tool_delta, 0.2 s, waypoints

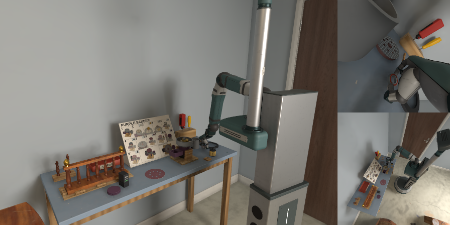R 277 670 1598, 14 99 8, -51 0 86, 17, tips 17 24 107, 17 68 107, 6 44 64. Base. Camera 684, 0 23 97, 100 0 0

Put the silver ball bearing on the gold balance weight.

R502498455500500498485t501504498i501496498m500501499
